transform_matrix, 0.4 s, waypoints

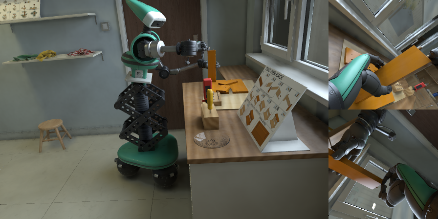R 538 59 1027, 98 -17 -3, 17 98 6, 0, tips 16 37 107, 19 54 108, 7 45 63, -10 43 57, -22 42 51. L 550 58 892, -23 -97 -1, -97 23 0, 54, tips 15 -11 124, 23 -80 125, 6 -80 126, -10 -43 56, -22 -42 51. Base. Camera 184 -1836 1291, -2 93 -36, 100 -1 -9
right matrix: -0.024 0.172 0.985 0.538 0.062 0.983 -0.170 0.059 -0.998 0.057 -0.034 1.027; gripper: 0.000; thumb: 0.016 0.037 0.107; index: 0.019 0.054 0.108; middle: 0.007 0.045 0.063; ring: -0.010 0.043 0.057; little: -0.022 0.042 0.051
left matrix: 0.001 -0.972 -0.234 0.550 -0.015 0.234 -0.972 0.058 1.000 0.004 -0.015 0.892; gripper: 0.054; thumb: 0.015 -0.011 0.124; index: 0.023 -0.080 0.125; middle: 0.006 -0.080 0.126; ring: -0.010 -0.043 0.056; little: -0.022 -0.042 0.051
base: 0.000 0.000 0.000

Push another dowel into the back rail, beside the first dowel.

right matrix: -0.022 0.172 0.985 0.539 0.062 0.983 -0.170 0.059 -0.998 0.057 -0.033 1.022; gripper: 0.001; thumb: 0.019 0.048 0.101; index: 0.021 0.043 0.101; ring: -0.010 0.044 0.056; little: -0.021 0.042 0.052
left matrix: -0.001 -0.972 -0.234 0.551 -0.015 0.234 -0.972 0.058 1.000 0.003 -0.015 0.892; gripper: 0.040; thumb: 0.016 -0.042 0.118; index: 0.023 -0.065 0.123; middle: 0.005 -0.065 0.121; ring: -0.011 -0.042 0.056
